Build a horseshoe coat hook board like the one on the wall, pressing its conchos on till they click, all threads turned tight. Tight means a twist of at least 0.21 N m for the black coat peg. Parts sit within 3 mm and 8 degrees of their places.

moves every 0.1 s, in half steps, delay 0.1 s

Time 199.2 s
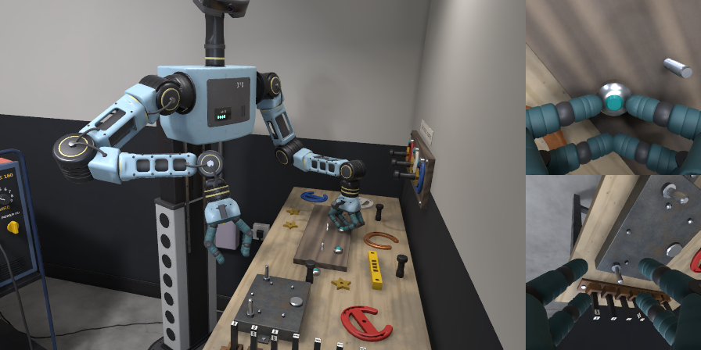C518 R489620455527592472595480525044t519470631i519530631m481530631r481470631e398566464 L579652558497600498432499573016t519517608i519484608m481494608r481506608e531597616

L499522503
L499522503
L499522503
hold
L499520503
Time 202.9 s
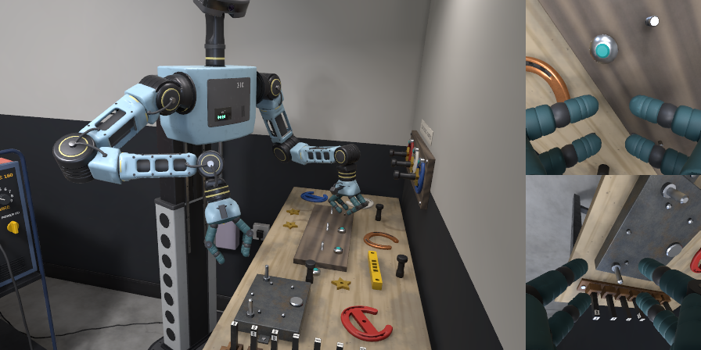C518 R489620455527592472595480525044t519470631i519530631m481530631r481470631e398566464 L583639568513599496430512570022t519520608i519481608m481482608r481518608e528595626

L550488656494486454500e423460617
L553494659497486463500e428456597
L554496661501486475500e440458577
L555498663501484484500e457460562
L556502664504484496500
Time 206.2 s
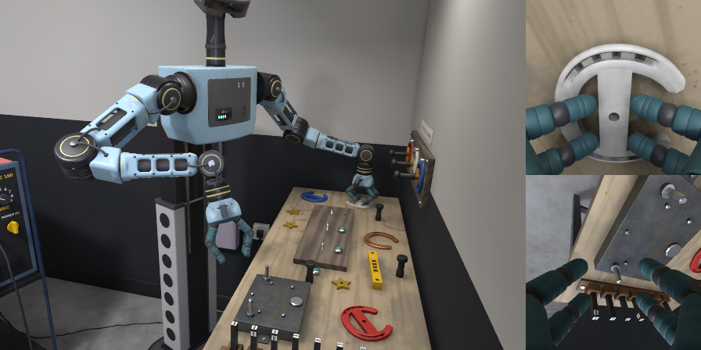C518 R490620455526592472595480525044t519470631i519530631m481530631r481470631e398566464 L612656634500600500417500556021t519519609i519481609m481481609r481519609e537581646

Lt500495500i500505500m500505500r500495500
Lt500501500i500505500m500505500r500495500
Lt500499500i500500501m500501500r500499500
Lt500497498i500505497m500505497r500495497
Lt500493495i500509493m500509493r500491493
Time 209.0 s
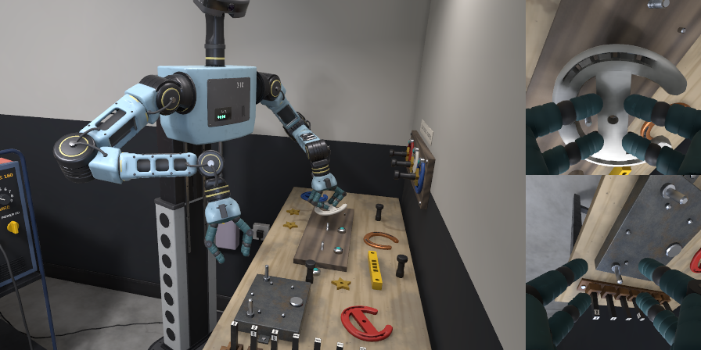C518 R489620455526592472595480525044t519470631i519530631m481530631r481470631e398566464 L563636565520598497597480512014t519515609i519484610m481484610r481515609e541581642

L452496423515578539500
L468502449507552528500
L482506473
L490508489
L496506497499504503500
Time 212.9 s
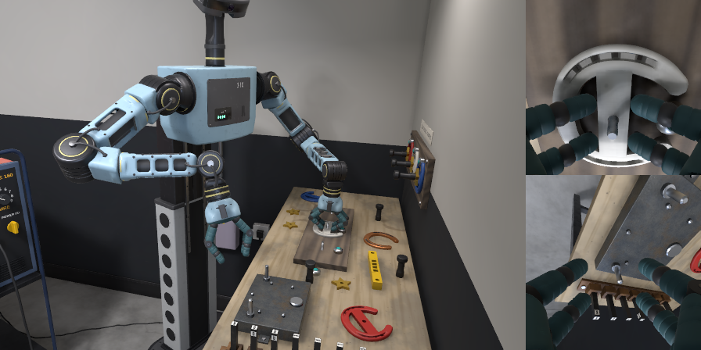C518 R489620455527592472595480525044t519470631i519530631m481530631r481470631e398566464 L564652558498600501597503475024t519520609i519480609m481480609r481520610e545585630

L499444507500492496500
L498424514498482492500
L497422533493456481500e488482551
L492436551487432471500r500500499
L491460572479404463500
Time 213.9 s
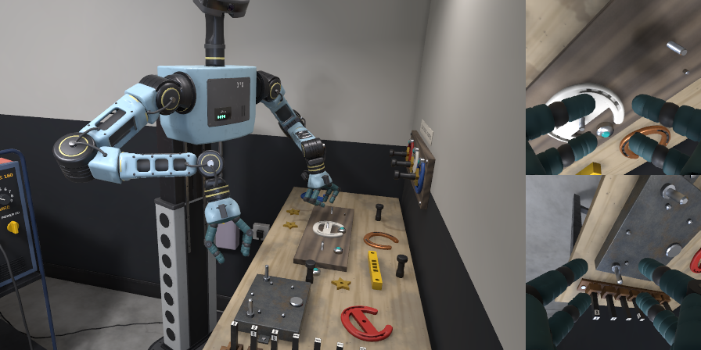C518 R489620455527592472595480525044t519470631i519530631m481530631r481470631e398566464 L563637577527596493575483564026t519521609i519479609m481479609r481521609e534576653

L491500594464372500500e389480556
L492500596464372500500e370490543
L491500598462372499500
L491500598462372499500
L492500600462372499500
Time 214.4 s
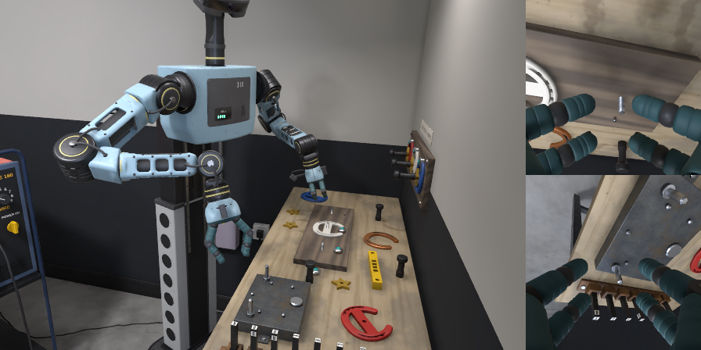C518 R489620455527592472595480525044t519470631i519530631m481530631r481470631e398566464 L561636594532594494499506600026t519521609i519479609m481479609r481521609e512573664

L492500600461372497500
L491502598459374498500
L490502597458374497500e351510432
L490502597456374497500e357524398
L492502596455374496500e368540363
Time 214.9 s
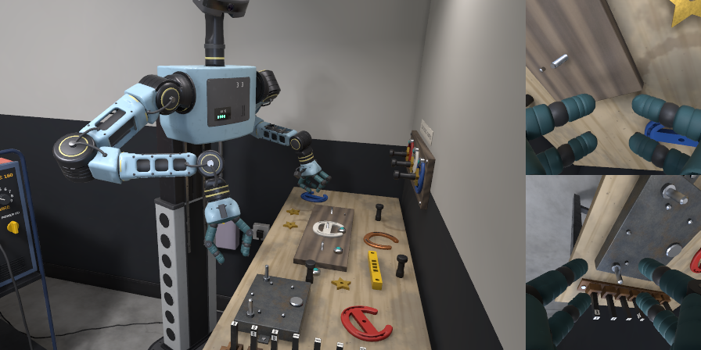C518 R489620455527592472595480525044t519470631i519530631m481530631r481470631e398566464 L560636614537593497426531559026t519521609i519479609m481479609r481521609e481573659

L490504595453374497500e398544355
L488506591454374498500
L489508589458374505500e475540405
L492510587464374514500e511548432
L495522583473376522500e542558450
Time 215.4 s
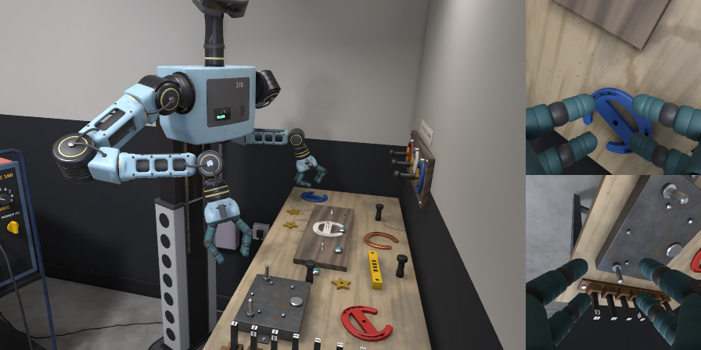C518 R489620455527592472595480525044t519470631i519530631m481530631r481470631e398566464 L559636633537593502411536473026t519521609i519479609m481479609r481521609e462580636

L498532575481384525500
L497536557489406523500
L499532538494432519500
L499522521497460513500
hold
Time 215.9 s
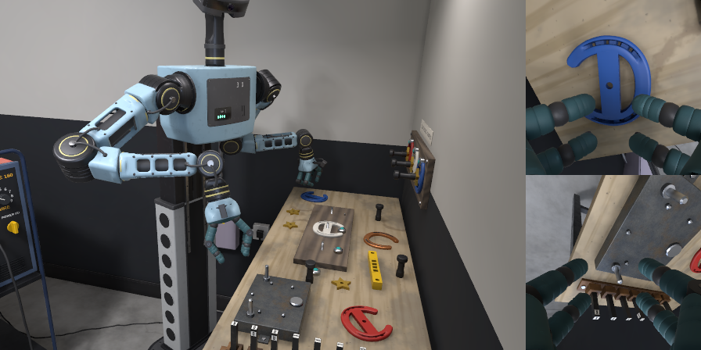C518 R489620455527592472595480525044t519470631i519530631m481530631r481470631e398566464 L558642646518598511446520418026t519521609i519479609m481479609r481521609e472591628

hold
hold
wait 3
L502500499
L503502501
hold
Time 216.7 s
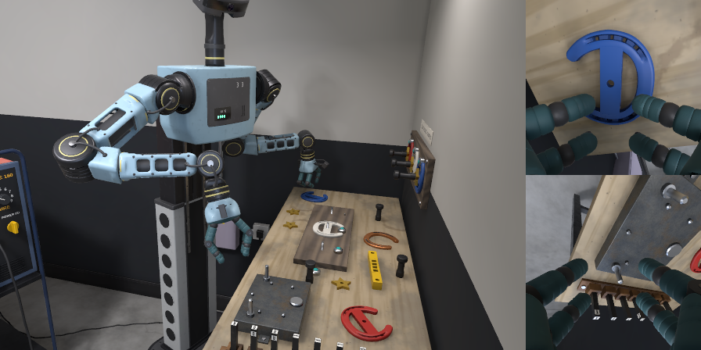C518 R489620455527592472595480525044t519470631i519530631m481530631r481470631e398566464 L558643647517598512448519416026t519521609i519479609m481479609r481521609e474591628

hold
L500500500
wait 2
L506514504495500507500
L512534505489500514500
L522560509483502524500
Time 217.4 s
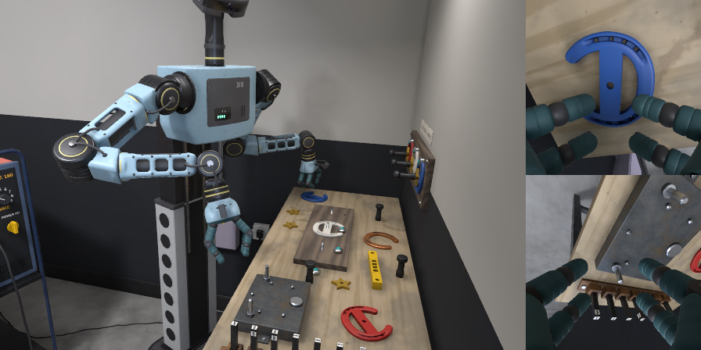C518 R489620455527592472595480525044t519470631i519530631m481530631r481470631e398566464 L558644647515598511448517416026t519521609i519479609m481479609r481521609e474592628

L527576509480502528500
L522568509482502522500
L513548504
L505526502
hold
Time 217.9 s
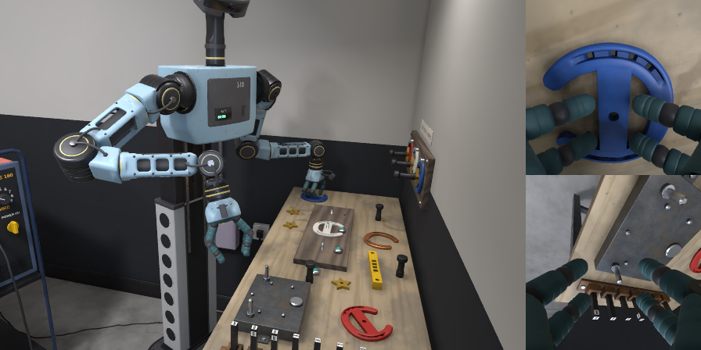C518 R489620455527592472595480525044t519470631i519530631m481530631r481470631e398566464 L562656648501600500446500416026t519521609i519479609m481479609r481521609e487595632

hold
L498500501500500500500t500495500i500505500m500505500r500495500
hold
Lt500495500i500505500m500505500
Lt500497500i500500499m500500499r500495500
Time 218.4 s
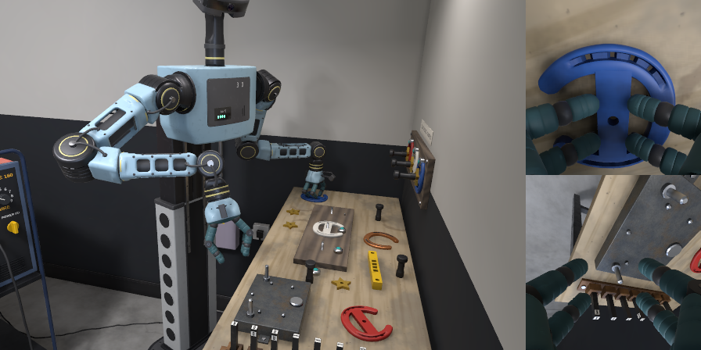C518 R489620455527592472595480525044t519470631i519530631m481530631r481470631e398566464 L562657648500600500446500416018t519517609i519483609m481483609r481517609e488595632

Lt500498499i500503498m500503498r500498499
Lt500497498i500505497m500505497r500496498
Lt500497498i500506498m500506498r500496498
Li500506497m500506497r500496497
Lt500496498i500506497m500506497r500495497
Li500507496m500507496r500494496
Lt500495497r500493496
hold
Li500509495m500509495r500492495
L500500500
L500492500t500494496i500510494m500510494r500491494
L499478498
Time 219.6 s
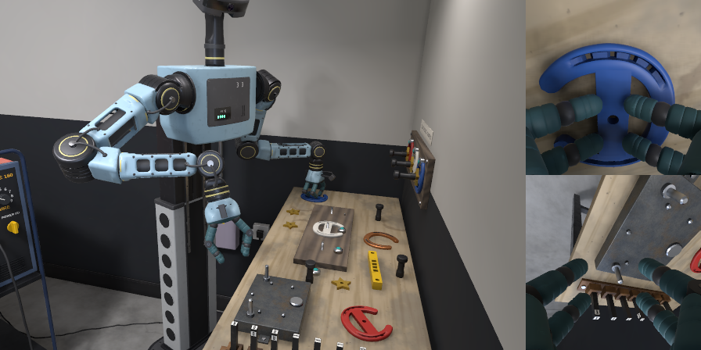C518 R489620455527592472595480525044t519470631i519530631m481530631r481470631e398566464 L562657648500600500446500416015t519515609i519484609m481484609r481515609e488595632

L497452486497504495500t500493495i500511493m500511493r500489493
L494426465495510487500
L486404428490522471500t500492495i500512492m500512492r500488492
L483396395489532461500
L479408365488540454500e399464464
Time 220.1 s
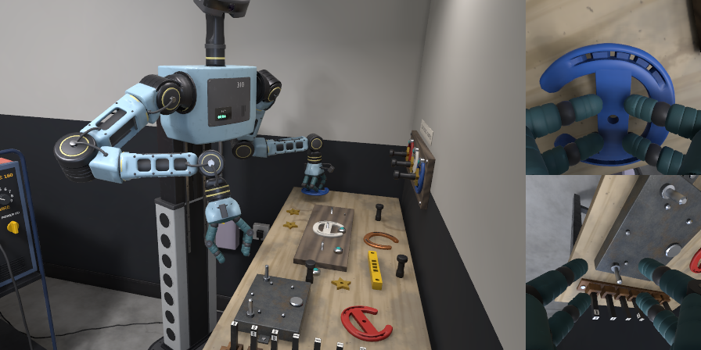C518 R489620455526592472595480525044t519470631i519530631m481530631r481470631e399566464 L562645641509600497440503420015t519515609i519484609m481484609r481515609e483594631

L479428347494544456500e400450483
L478454336498546465500e425450511
L477476330502548477500e454466512
L478488327505548484500e485490501
L478494327508548489500e506510486
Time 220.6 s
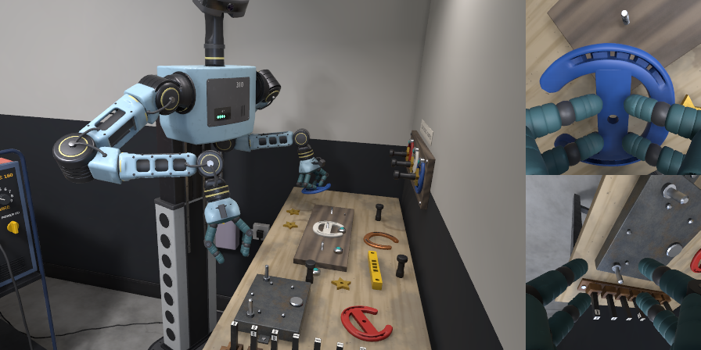C518 R489620455527592472595480525044t519470631i519530631m481530631r481470631e399566464 L558635611531595489421519441015t519515609i519484609m481484609r481515609e466587628

L480496327512550492500e524524477
L480494327513550494500
L479494329514550493500
L479494329514548493500
L480494331514548497500
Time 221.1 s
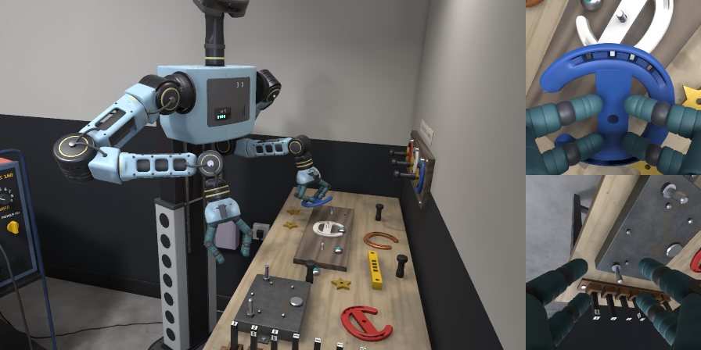C518 R489620455527592472595480525044t519470631i519530631m481530631r481470631e399566464 L554635576532594488408527472015t519515609i519484609m481484609r481515609e471591623

L481494328515548504500e585546415
L482496327520550517500e617546399
L484494331523550529500e643536383
L487492345523548537500e649518378
L490492369522542540500e641500384
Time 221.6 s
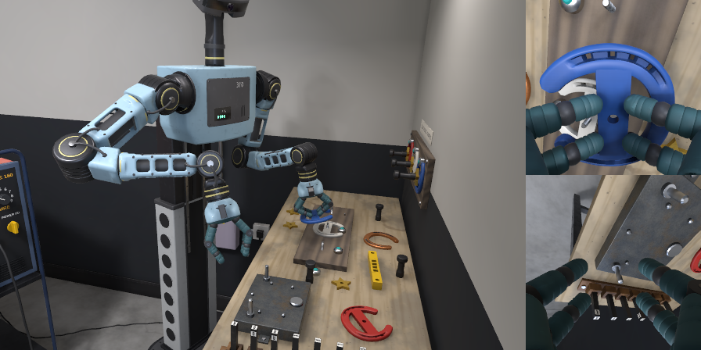C518 R489620455527592472595480525044t519470631i519530631m481530631r481470631e398566464 L550635542520598492402520506015t519515609i519484609m481484609r481515609e489600606

L493496405517530534500e605490411
L495500442510520524500
L496506470505510513500
L498508487
L498506496
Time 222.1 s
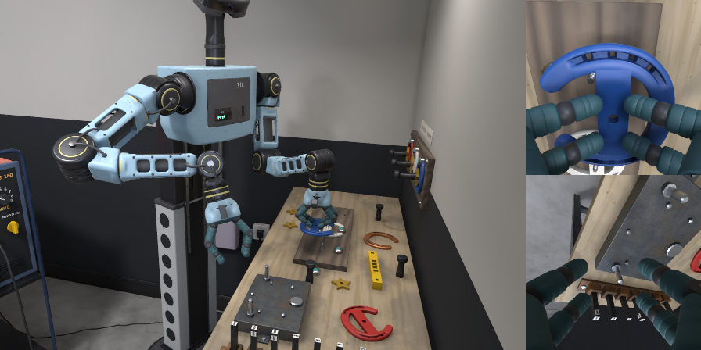C518 R489620455527592472595480525044t519470631i519530631m481530631r481470631e398566464 L549636527501600500403501524015t519515609i519484609m481484609r481515609e508600590

hold
hold
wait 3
L500496504
L499496507
hold
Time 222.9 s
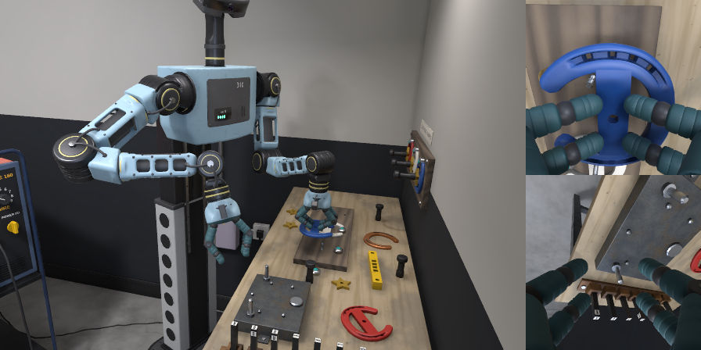C518 R489620455527592472595480525044t519470631i519530631m481530631r481470631e398566464 L549637526500600500403500525015t519515609i519484609m481484609r481515609e509599589

hold
L499496503
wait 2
L505502497
L512508492
L522520482
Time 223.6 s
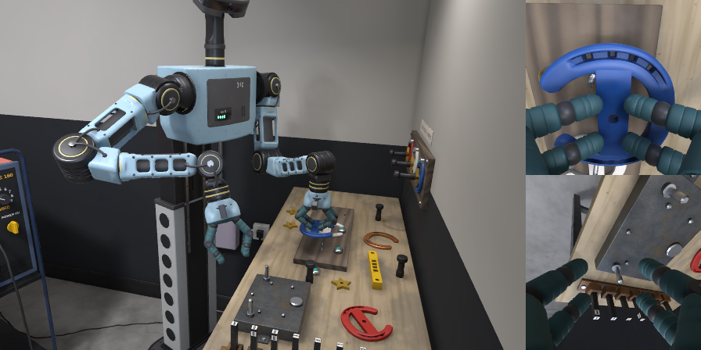C518 R489620455527592472595480525044t519470631i519530631m481530631r481470631e398566464 L549637526500600500403500525015t519515609i519484609m481484609r481515609e509599589

L528528475498502501500e534490483
L527528478e539492489
L521524483e536494495
L514520493
L506518499
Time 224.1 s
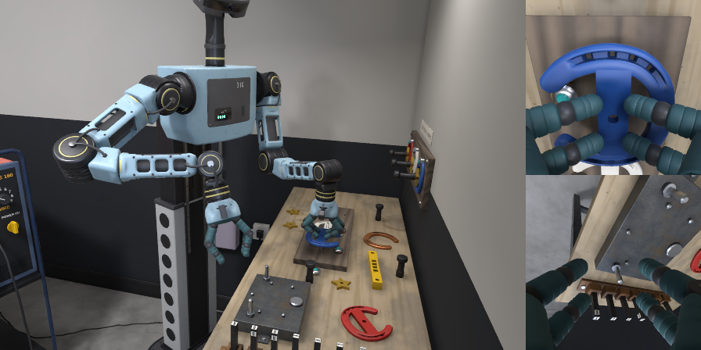C518 R489620455527592472595480525044t519470631i519530631m481530631r481470631e398566464 L554643522500600500403500525015t519515609i519484609m481484609r481515609e514598587

L501514502
L499510503
L499506503
hold
hold
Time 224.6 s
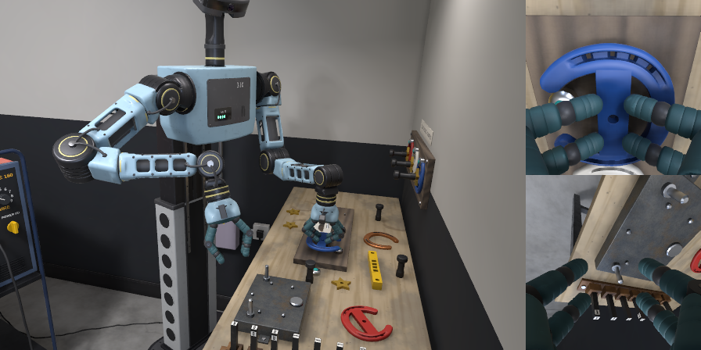C518 R489620455527592472595480525044t519470631i519530631m481530631r481470631e398565464 L554646521500600499403500525015t519515609i519484609m481484609r481515609e515598587

hold
L499508503
L499520503
L499528503
L499532503t500494497i500509494m500510493r500491494
L499524503t500498499i500503498m500503498r500497498
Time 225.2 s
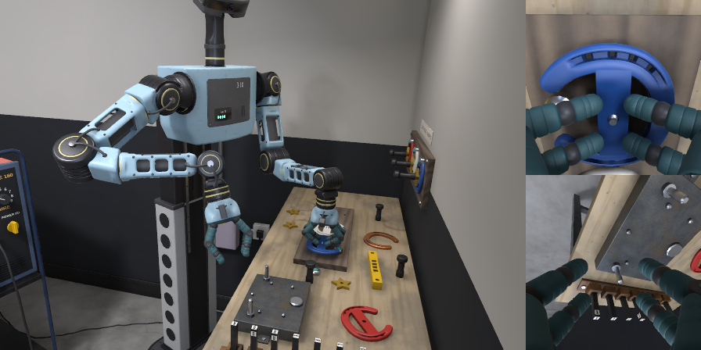C518 R489620455527592472595480525044t519470631i519530631m481530631r481470631e398566464 L554649521500600499403500525015t519515609i519484609m481484609r481515609e515598587

Lt500501500i500499500m500499500r500501500
Lt500503500i500496500m500496500r500503500
Lt500504500r500504500
Lt500504500r500504500
Li500498500m500498500
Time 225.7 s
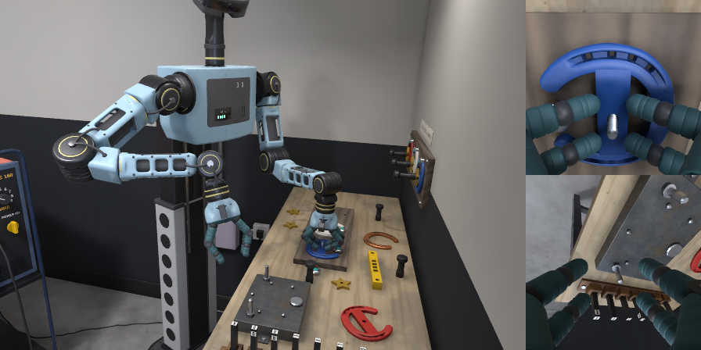C518 R489620455527592472595480525044t519470631i519530631m481530631r481470631e398566464 L554652521500600499403500525020t519518609i519482609m481482609r481518609e515598588

hold
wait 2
L499486503
L500470504t500505501i500495501m500495501r500505501
L496444513496500497500
L488428529493502495500t500504500
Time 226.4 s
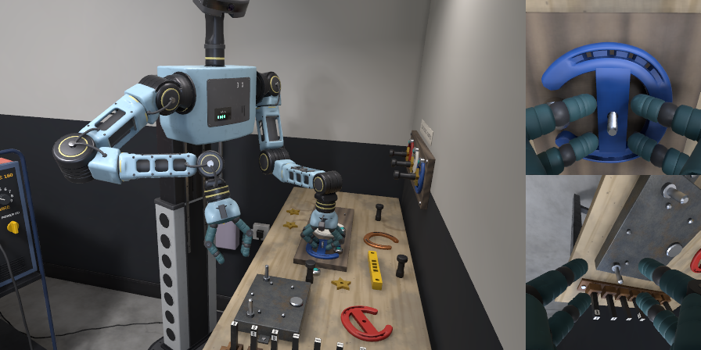C518 R489620455527592472595480525044t519470631i519530631m481530631r481470631e398566464 L554650521500600499403500525026t519521609i519479609m481479609r481521609e515598588

L471434562483504488500
L455452597473508482500i500499500m500499500
L438474630469510478500r500501500
L426488651469512478500
L420494661479514481500
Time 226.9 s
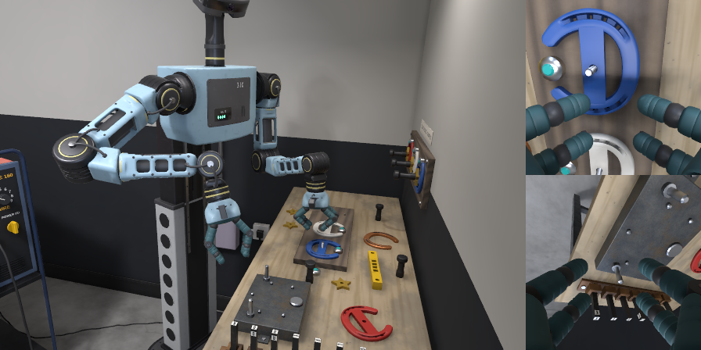C518 R489620455527592472595480525044t519470631i519530631m481530631r481470631e398566464 L549640533508599487405512527034t519525609i519475610m481475610r481525610e505602605

L419496664492516488500
L422506656505516497500
L429516643515514504500
L444520616516510505500
L460520585514508506500
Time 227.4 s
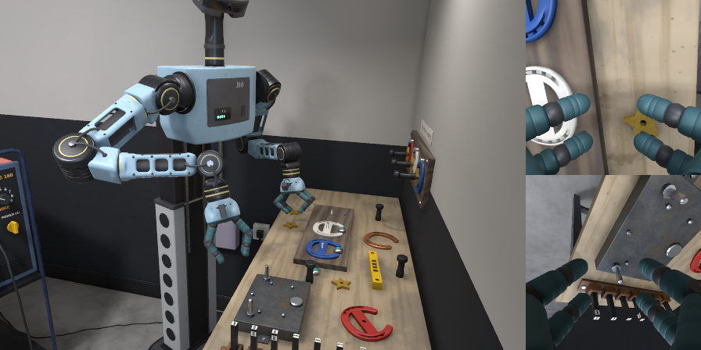C518 R489620455527592472595480525044t519470631i519530631m481530631r481470631e398566464 L534640564514597479409521535034t519525609i519475610m481475610r481525610e489591642

L474514551
L487508527
L495504512
hold
hold
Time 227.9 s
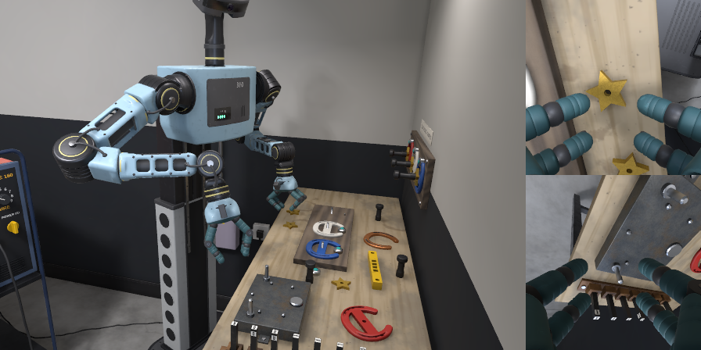C518 R489620455527592472595480525044t519470631i519530631m481530631r481470631e398566464 L529643575511598485410516540034t519525609i519475610m481475610r481525610e486584650

hold
hold
hold
L500502500
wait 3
L504514498506500504500
L507534496513498509500
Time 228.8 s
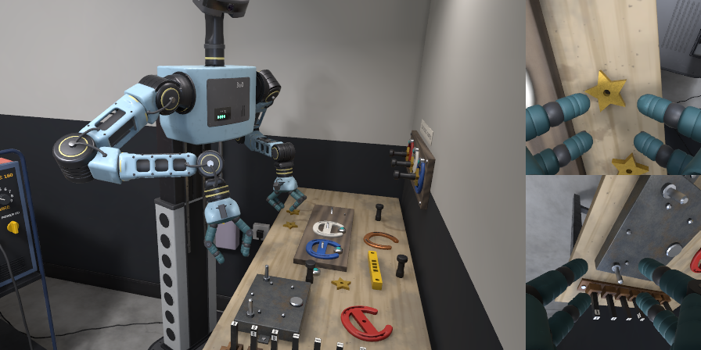C518 R489620455527592472595480525044t519470631i519530631m481530631r481470631e398566464 L529643575511598485410516540034t519525609i519475610m481475610r481525610e486585650

L512560492521498514500
L513576491525498519500
L512568492521498514500
L507548496
L502526499504500504500
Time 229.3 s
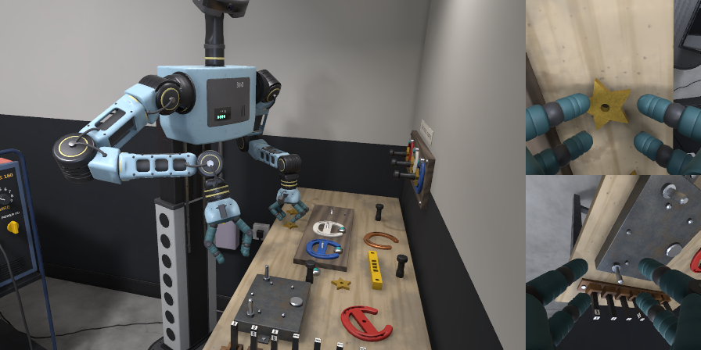C518 R489620455527592472595480525044t519470631i519530631m481530631r481470631e398566464 L531654574502600498408503540034t519525609i519475610m481475610r481525610e491592641

hold
hold
Lt500495500i500503499m500503499r500496499
hold
Lt500495499i500503499m500503499
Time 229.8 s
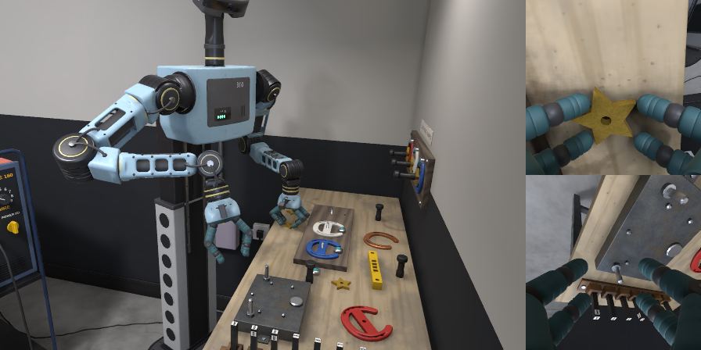C518 R489620455527592472595480525044t519470631i519530631m481530631r481470631e398566464 L531657574500600500408500540032t519524609i519475610m481475610r481525610e492593639

Lt500495500i500505500m500505500r500495500
Lt500495500i500505500m500505500r500495500
Lt500501500i500501500m500503500r500497500
Lt500498498i500503498m500503498r500497498
Lt500496498i500506497m500505497r500495497
